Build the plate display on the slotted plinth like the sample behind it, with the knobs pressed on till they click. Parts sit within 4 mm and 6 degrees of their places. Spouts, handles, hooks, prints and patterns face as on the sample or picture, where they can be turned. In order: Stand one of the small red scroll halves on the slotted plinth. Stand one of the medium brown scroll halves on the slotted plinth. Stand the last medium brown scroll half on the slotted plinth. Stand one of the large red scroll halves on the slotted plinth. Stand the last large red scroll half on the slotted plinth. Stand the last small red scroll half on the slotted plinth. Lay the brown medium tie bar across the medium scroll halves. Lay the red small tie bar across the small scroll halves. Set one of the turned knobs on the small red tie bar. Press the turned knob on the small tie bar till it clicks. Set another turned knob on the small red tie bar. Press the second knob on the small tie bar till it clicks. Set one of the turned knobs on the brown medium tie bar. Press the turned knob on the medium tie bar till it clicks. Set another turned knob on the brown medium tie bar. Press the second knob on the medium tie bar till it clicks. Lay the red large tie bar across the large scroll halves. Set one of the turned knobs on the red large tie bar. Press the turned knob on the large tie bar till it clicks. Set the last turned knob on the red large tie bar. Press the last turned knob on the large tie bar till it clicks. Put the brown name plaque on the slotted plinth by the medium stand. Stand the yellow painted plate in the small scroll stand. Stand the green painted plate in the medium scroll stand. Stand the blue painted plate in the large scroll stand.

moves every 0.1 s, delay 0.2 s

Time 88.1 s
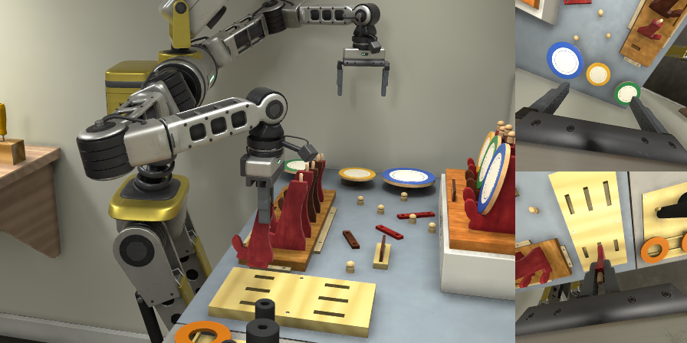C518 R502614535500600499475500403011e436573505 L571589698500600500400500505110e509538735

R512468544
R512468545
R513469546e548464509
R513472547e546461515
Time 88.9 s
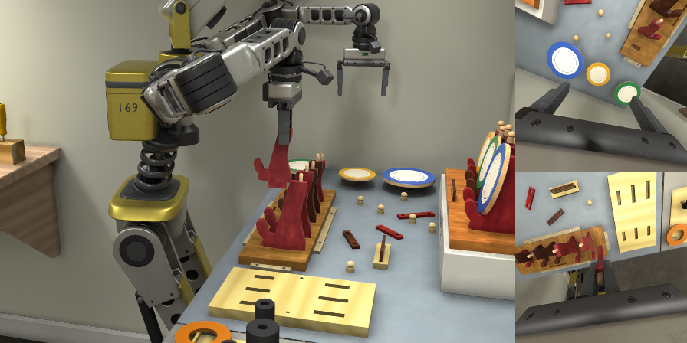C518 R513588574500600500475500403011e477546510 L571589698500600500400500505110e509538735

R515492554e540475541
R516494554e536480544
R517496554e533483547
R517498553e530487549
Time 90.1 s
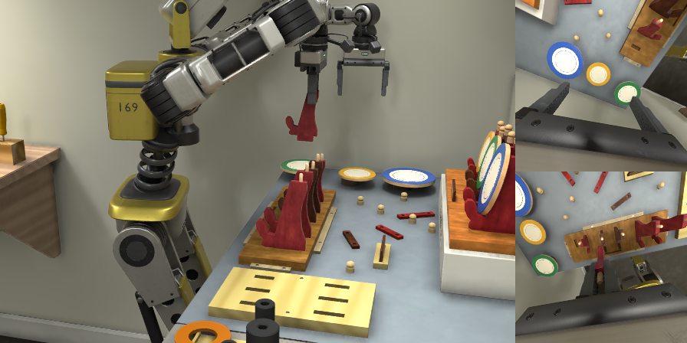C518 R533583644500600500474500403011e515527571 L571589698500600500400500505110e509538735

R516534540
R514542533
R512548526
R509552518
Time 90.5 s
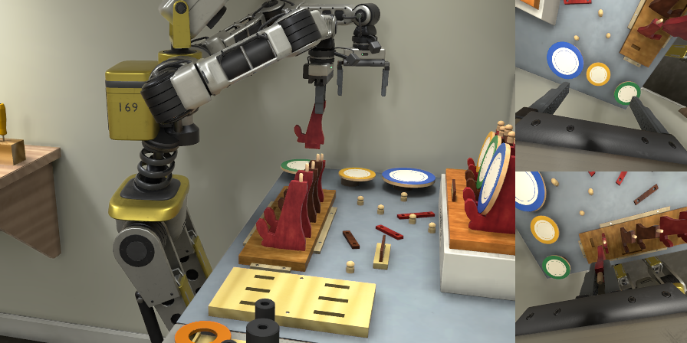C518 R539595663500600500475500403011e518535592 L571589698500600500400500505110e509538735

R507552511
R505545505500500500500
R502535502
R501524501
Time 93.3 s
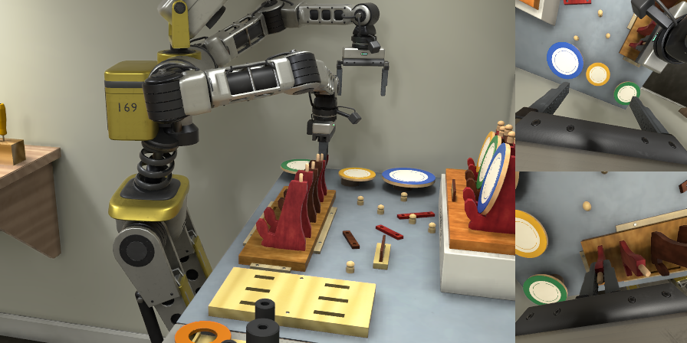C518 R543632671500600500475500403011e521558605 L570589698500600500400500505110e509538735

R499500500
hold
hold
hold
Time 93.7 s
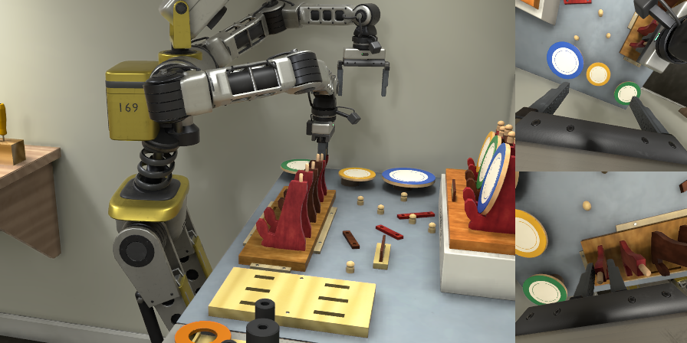C518 R542633671500600500475500403023e521558605 L571589698500600500400500505110e509539735

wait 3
R501498500
R500489500
R500478500
R500469500
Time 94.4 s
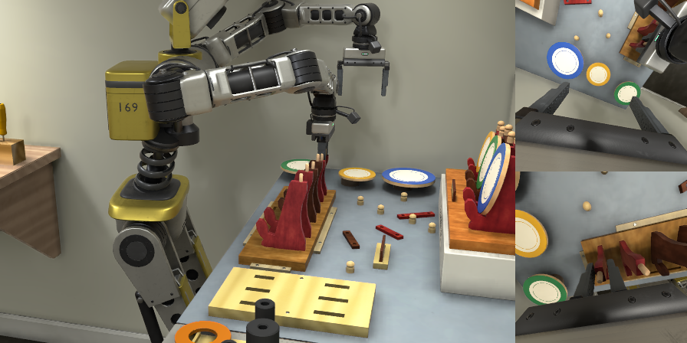C518 R543632671500600500475500403023e521557605 L571589698500600500400500505110e509538735

R501467498
R505475492500497500500
R510486485501494499500 L500501498500500500460
R519494472502489497500 L498506490500500500460
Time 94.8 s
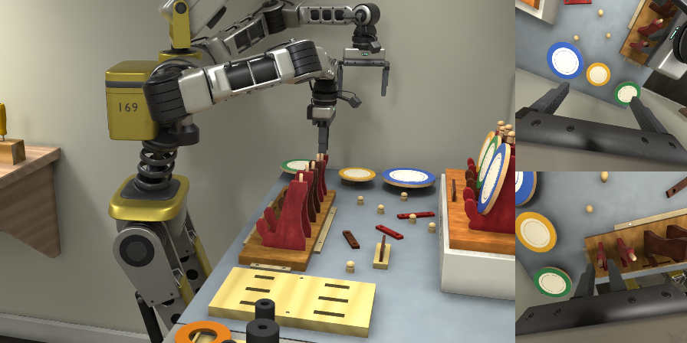C518 R543620671501600500475500403023e520551603 L571589698500600500400500505110e509538735

R526497462503485495500 L496513480500500500460
R530499456503483494500 L494521469500499500465
R530501455502483494500 L493526460
R529503456502483494500 L492528457500499500500e514501481
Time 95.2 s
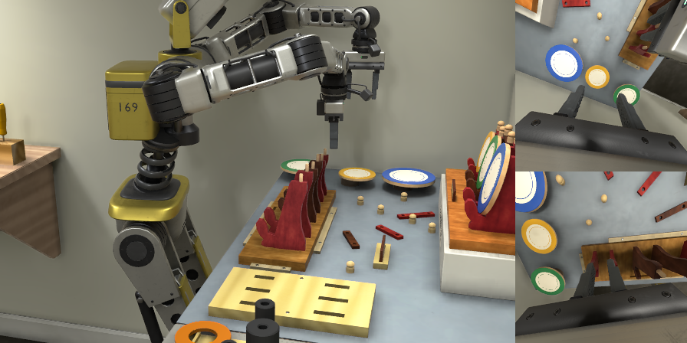C518 R550616660505600503491504401023e523548591 L570592694500600500400500505058e510539734

R528504456502482494500 L492528456500498500500
R528505455501483493500e497502461 L491528456500498500500
R528506455501483493500 L491529456500498500500
R527506455501484493500 L491529456500497500500
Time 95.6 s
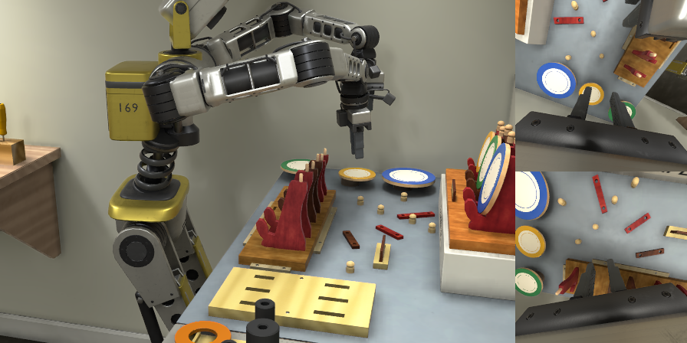C518 R563617640512599509517507402023e524549572 L567603676500600501400500502035e516540726

R527506455500485494500 L492528456499497500500
R527506455500487494500 L492528456499497500500
R527506455500488494500 L491528456500497500500
R527506454500490495500 L491528456500497500500
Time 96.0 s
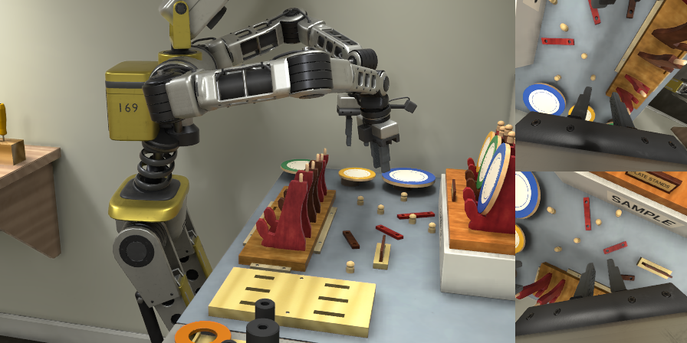C518 R575619621519597514541505409023e522551557 L563616656500600501400500499035e524543714

R527505454500492496500 L491528455499497499500
R527505455500494497500 L492528456499497499500
R526504457499495498500 L492527456500497500500
R520503465 L492527456500497500500
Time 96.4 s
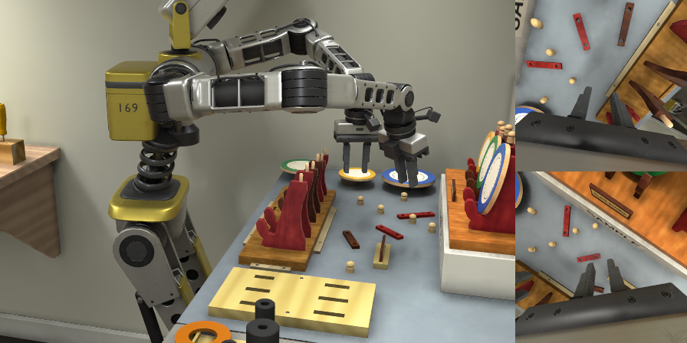C518 R587622601524596517554502416023e519557546 L559628637500600500400500494035e530549698

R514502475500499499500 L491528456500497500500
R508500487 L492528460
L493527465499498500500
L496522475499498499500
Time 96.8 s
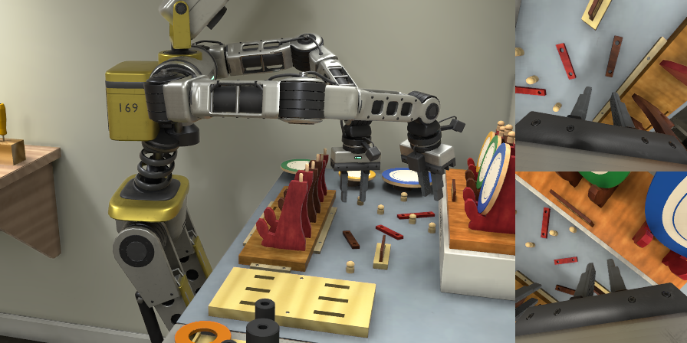C518 R596623586525595518558501419023e518561544 L556640618500600501401500489035e531558680

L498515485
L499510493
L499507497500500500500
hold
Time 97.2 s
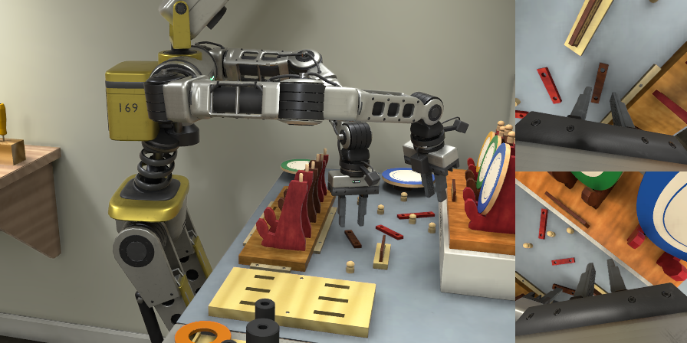C518 R597623585525595518558500419023e518561544 L554650606500600500401500487035e529566668

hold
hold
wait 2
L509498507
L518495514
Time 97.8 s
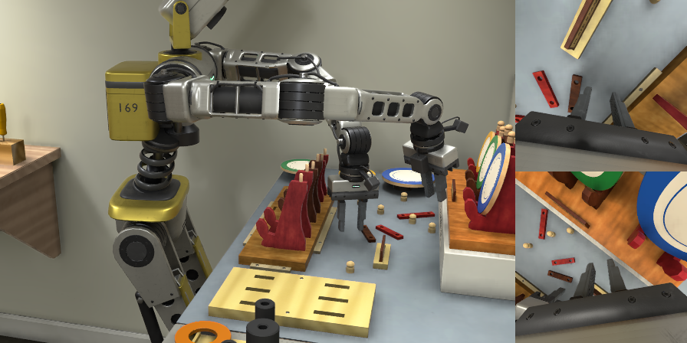C518 R597623585525595518558500419023e518561544 L554651605500600500401500487035e529568667

L524492518500501500500
L525491519500502500500
L518498514
L510506508500501500500
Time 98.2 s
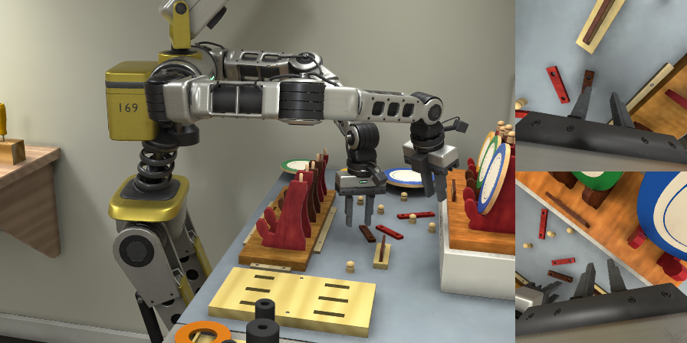C518 R597623585525595518558500419023e518561544 L560649610500600500401500488035e530567670

L503508503
L501506501
hold
L500501499
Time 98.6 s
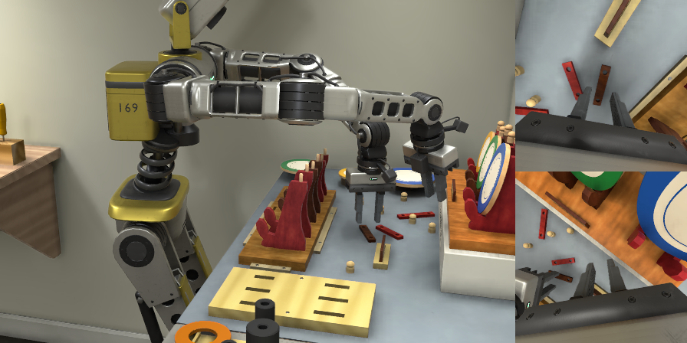C518 R597623585525595518558500419023e518561544 L565650615500600500401500490035e530569672

hold
hold
hold
L500508500
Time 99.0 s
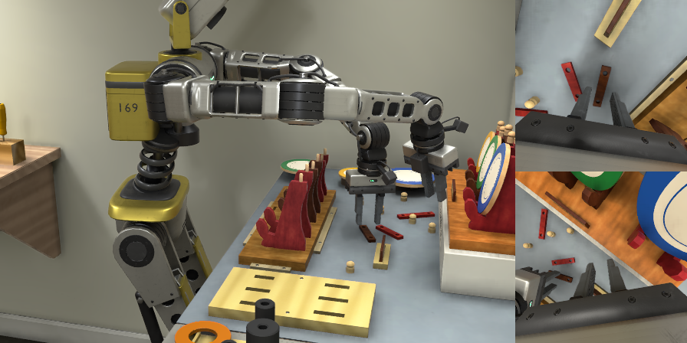C518 R597623585525595518558500419023e518561544 L565651614500600500401500490035e530569672

L500515500
L500517500
L500514500
L500509500
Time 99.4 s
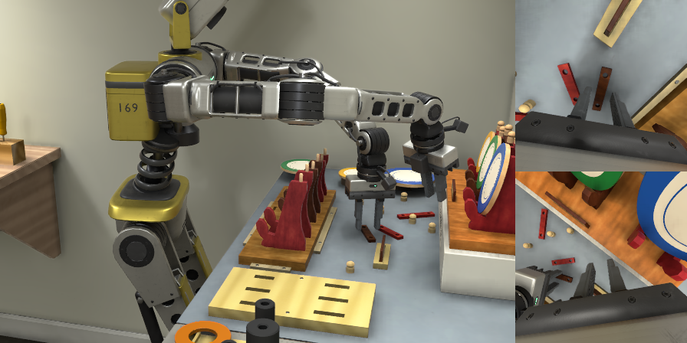C518 R597623585525595518558500419023e518561544 L565655614500600500401500490035e530572671

hold
hold
L500500500500500500465
hold
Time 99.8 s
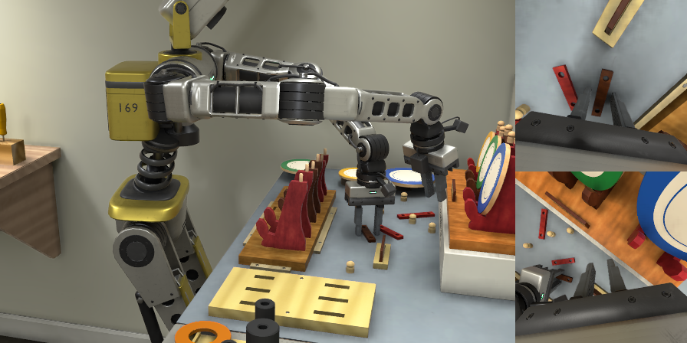C518 R597623585525595518558500419023e518561544 L565658614500600500401500490035e529574670

hold
hold
L500498500
L500489500
L499477501500501500500
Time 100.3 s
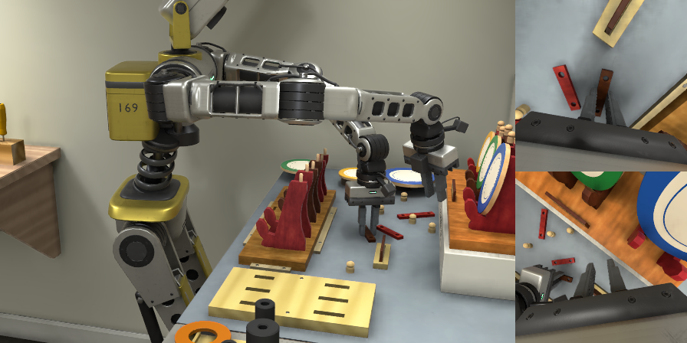C518 R597623585525595518558500419023e518561544 L565658614500600500401500490017e529574670

L494464504500503500500
L489455506500505500500
L484452508500507500500
L479453510500509501500
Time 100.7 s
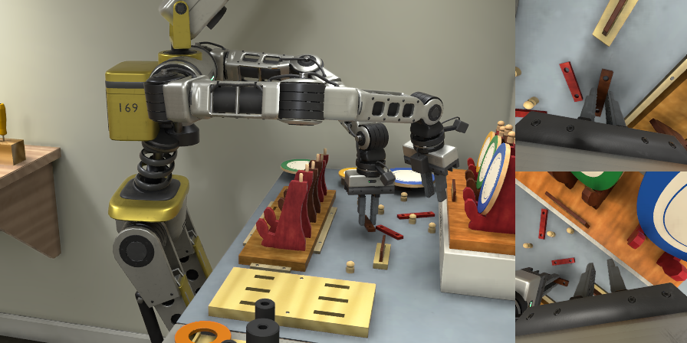C518 R597623585525595518558500419023e518561544 L564649615500600500400500492017e530567673

L476455512500510501500e497463523
L474457513500510501500
L469461515501510501500
L466465516501510500500
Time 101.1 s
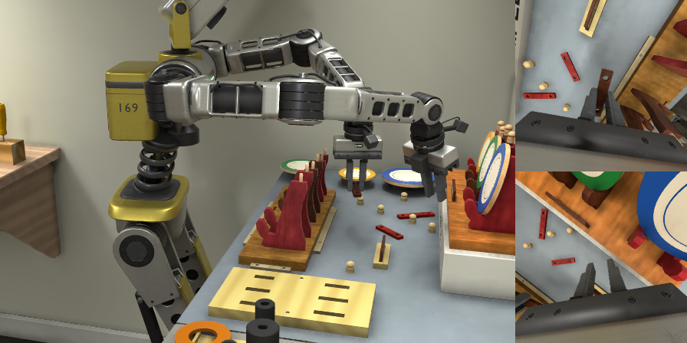C518 R597623585525595518558500419023e518561544 L556629619501600500400501504017e530551683

L466471518500510500500
L468477517500509501500
L475488514500507501500
L483497509500504501500
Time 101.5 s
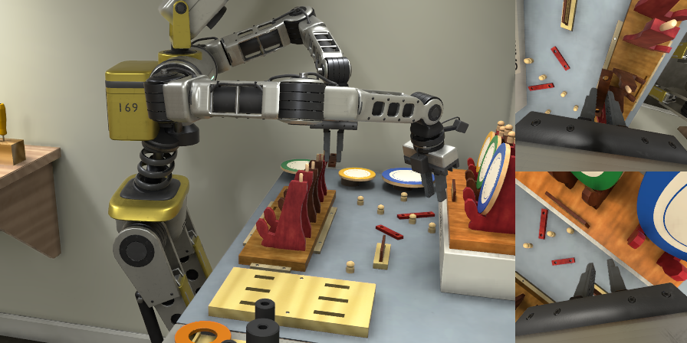C518 R597623585525595518558500419023e518561544 L542613626501600500402501519017e527539694

L491502505501502501500
L497504502
hold
hold
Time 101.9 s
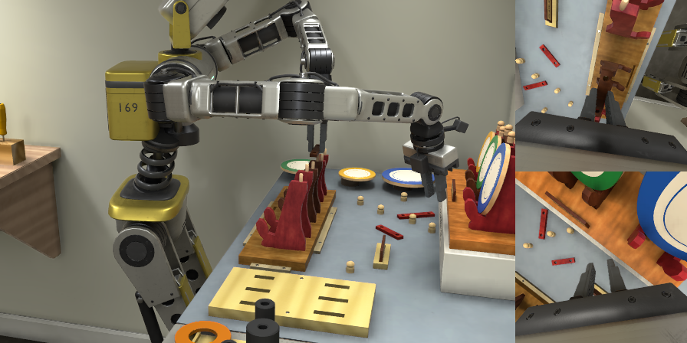C518 R597623585525595518558500419023e518561544 L534610630500600500403500526017e525536699

hold
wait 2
L500505500499500500500
L500510500
L500511500
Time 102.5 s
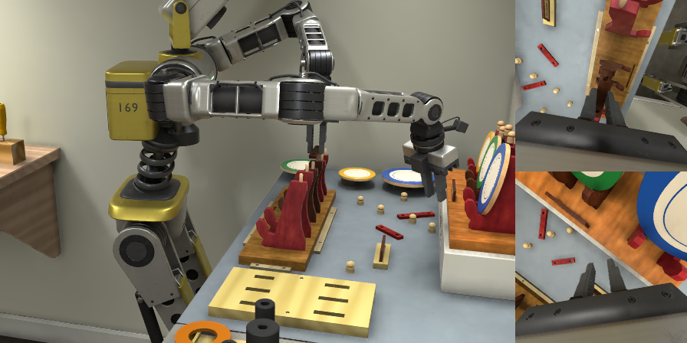C518 R597623585525595518558500419023e518561544 L534611630500600501403500526017e525537699

L499510499
L499511499
L500511500
L500507500
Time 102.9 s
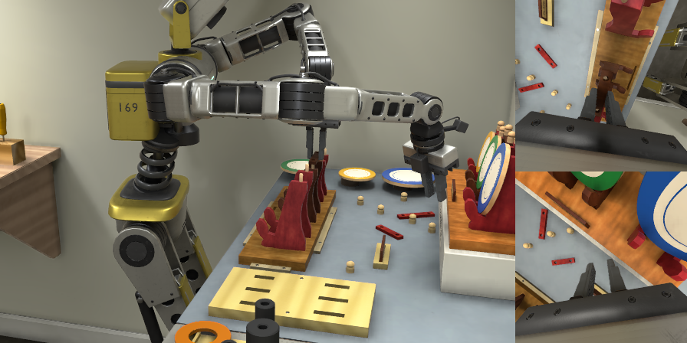C518 R597623585525595518558500419023e518561544 L534615630500600500403500526017e526539699

hold
L500501500
hold
L500501500500500500512
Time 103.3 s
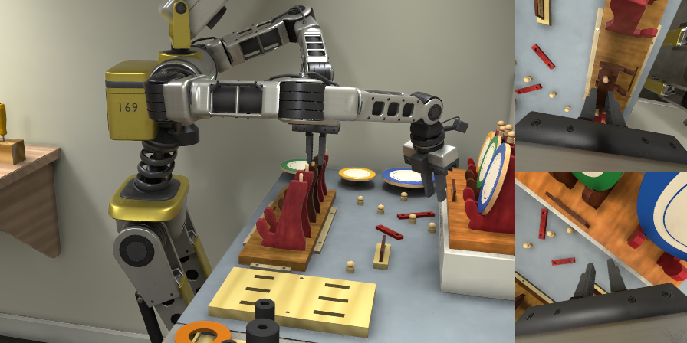C518 R597623585525595518558500419023e518561544 L534618630500600500404500526017e527540698

hold
hold
hold
L500498500
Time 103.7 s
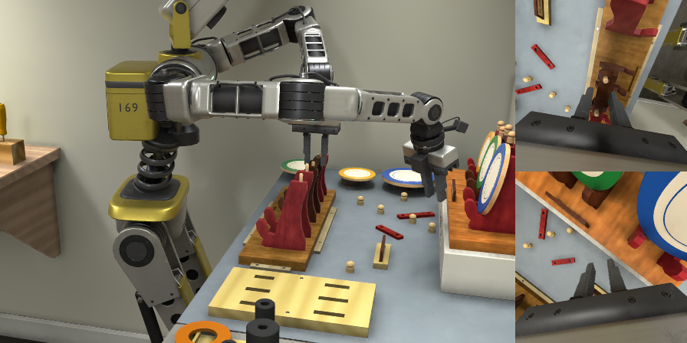C518 R597623585525595518558500419023e518561544 L534619630500600500404500526029e527540698

L500490500
L502482500500499500506
L509483498500496500500
L518492496500493500500
R500501500 L531504492500488500500
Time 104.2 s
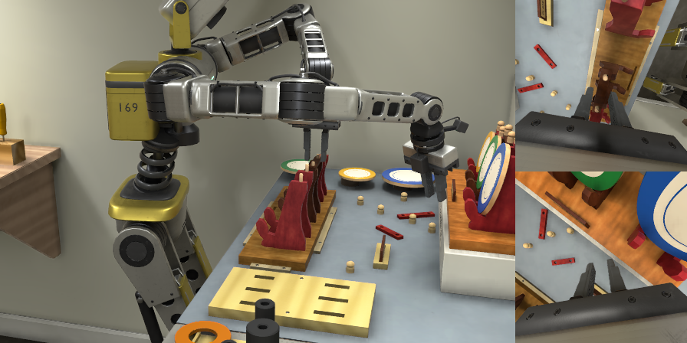C518 R597623585525595518558500419023e518561544 L534615630500600500403500526034e526538699

L542513489500483500500
L547517488500481500500
L547520488500480500500
L543524488500480499500
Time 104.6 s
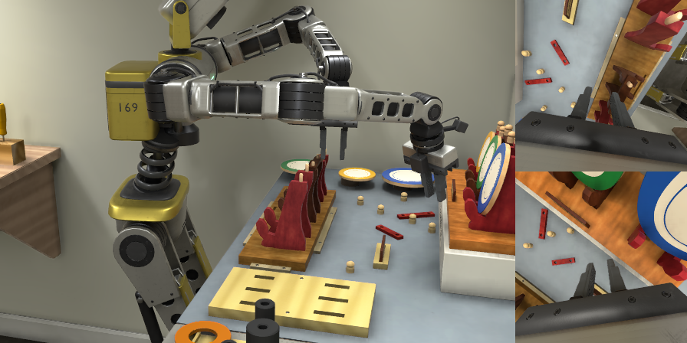C518 R597623585525595518558500419023e518561544 L546615627500600500400500509035e528541694

L539529489500480499500
L534536492500480499500
L528542494500481499500
L523545494500482499500
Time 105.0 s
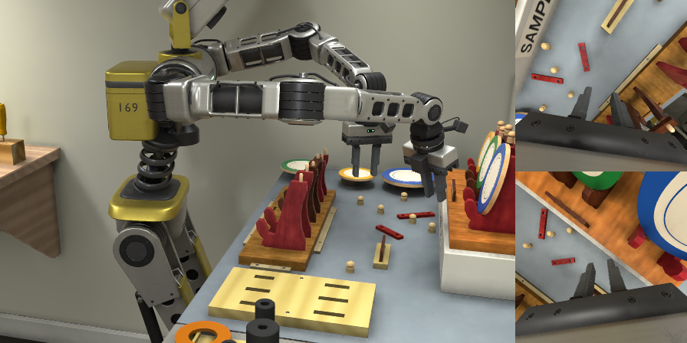C518 R597623585525595518558500419023e518561544 L565625622499600500402499479035e530551683

L519545495500483499500
L513537497500488500500
L508526498500494499500
L504515499500497499500
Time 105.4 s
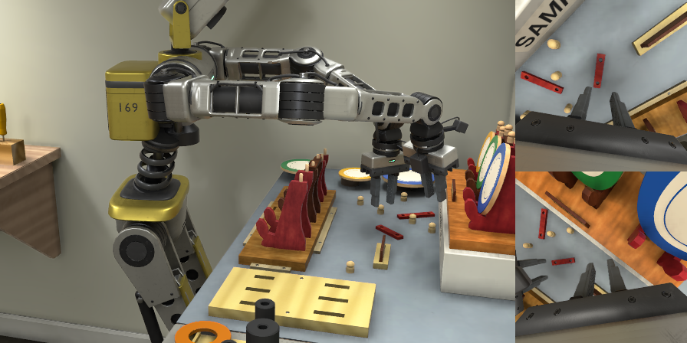C518 R597623585525595518558500419023e518561544 L575643620500600500411500454035e530567672

L501508499
L500504500
hold
hold
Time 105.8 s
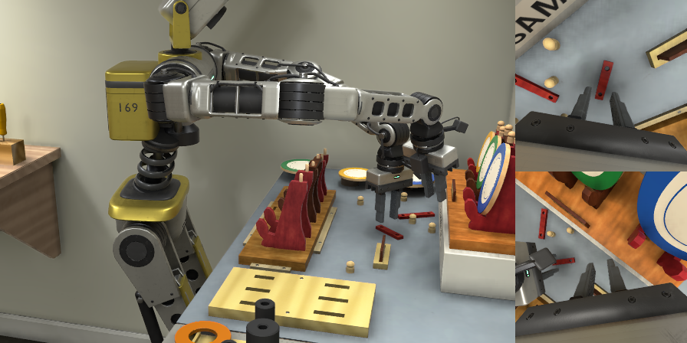C518 R597623585525595518558500419023e518561544 L577651620500600500415500448035e529573667

hold
hold
L501507499
L501513498
L500516498500501500500
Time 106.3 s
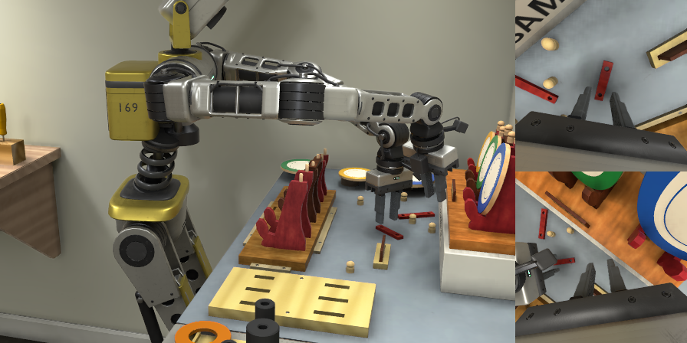C518 R597623585525595518558500419023e518561544 L578652620500600500415500448035e529573667

L500515500
L500509500
hold
L500500500
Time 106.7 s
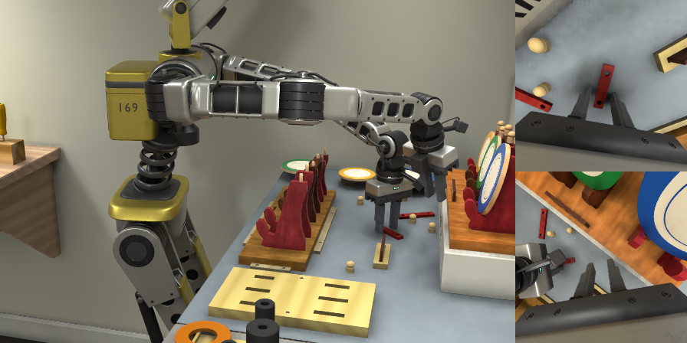C518 R597623585525595518558500419023e518561544 L578658619500600500414500449035e527578664

L500501500500500500466
hold
hold
hold
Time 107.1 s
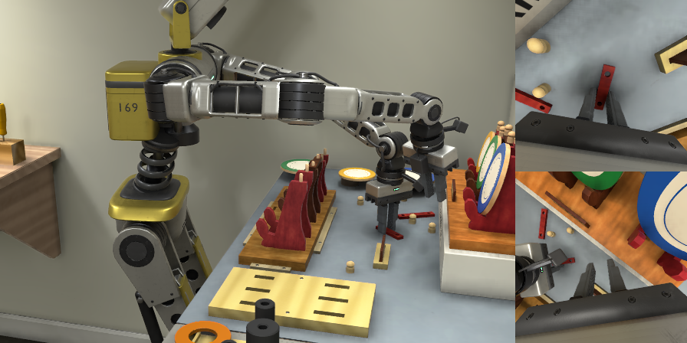C518 R597623585525595518558500419023e518561544 L578658619500600500414500449017e527579664

L499498500
L499490503500501500500
L499478507500504500500
L496466515499509500500
L493458523500513500500
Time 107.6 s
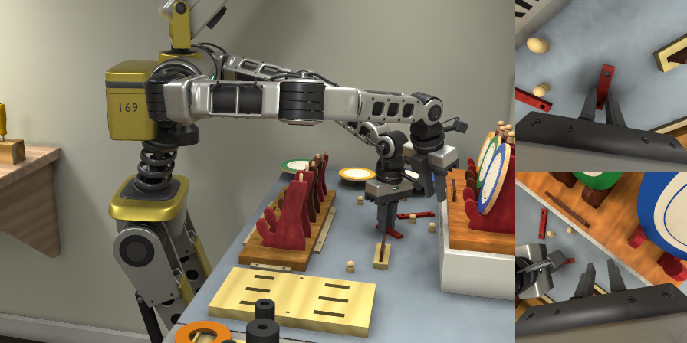C518 R597623585525595518558500419023e518561544 L577657619500600500414500449017e528577666

L491454529500516501500
L489455531500517501500
L485459534500518501500
L480463536501518501500
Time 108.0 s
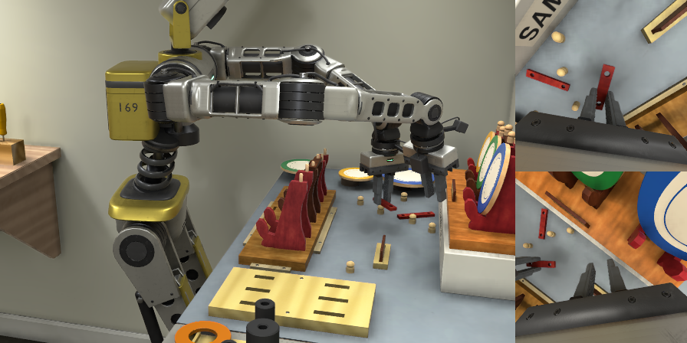C518 R597623585525595518558500419023e518561544 L575640628501600500406501465017e532562682

L475468537501517500500
L470473538500517500500
L466479538500516501500e482479546
L463483538501515501500
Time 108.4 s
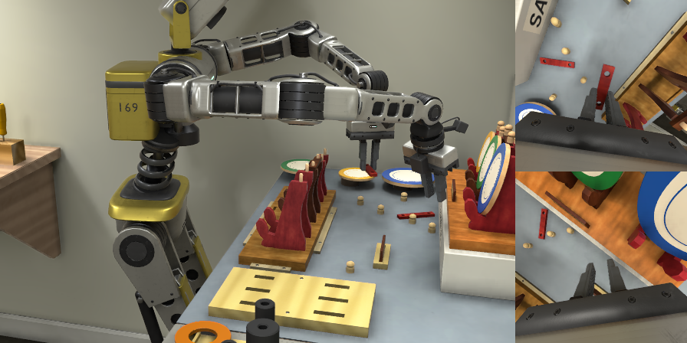C518 R597623585525595518558500419023e518561544 L567624643501600500400501490017e529548702

L463487536501514501500
L465492533500513501500
L474498526500510501500
L483503517501506501500
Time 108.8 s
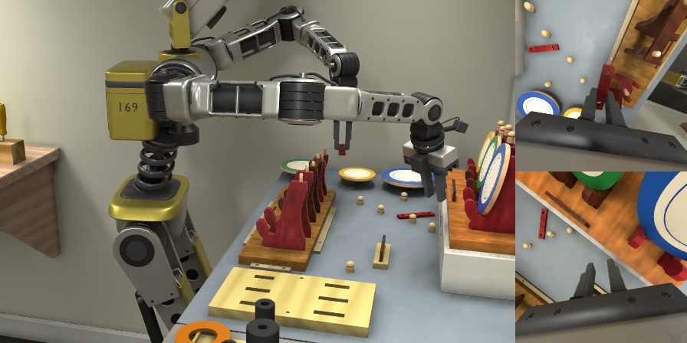C518 R597623585525595518558500419023e518561544 L551616659501600500401501513017e520541721

L492506508501503501500
L497506503
hold
hold
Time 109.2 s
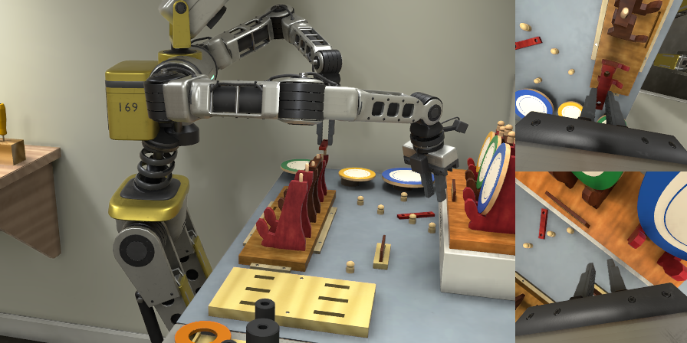C518 R597623585525595518558500419023e518561544 L543616667500600500403500523017e515541730

hold
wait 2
L500505500500501500500
L500509500
L500511500
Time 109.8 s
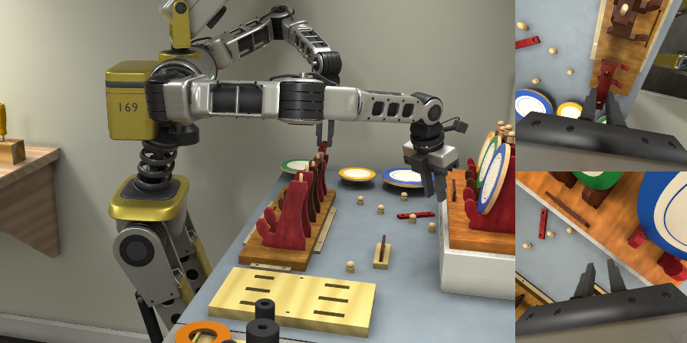C518 R597623585525595518558500419023e518561544 L543617667500600500403500524017e515542730

L500510500
L499510500
L499511500
L500507500
